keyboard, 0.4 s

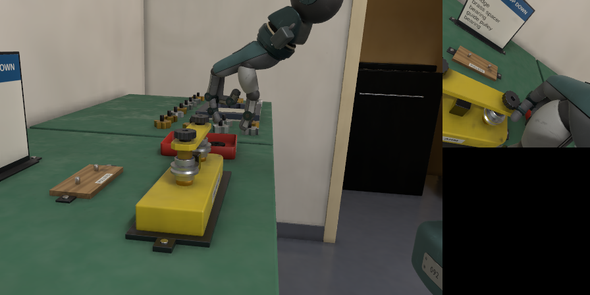R 16 120 634, -7 100 4, -85 -9 52, 25, tips 15 16 124, 16 69 124, 6 44 74. Camera 245, 1 26 96, 100 -4 0

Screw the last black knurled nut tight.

> a11 s16 q3 z4 index -1 9 1
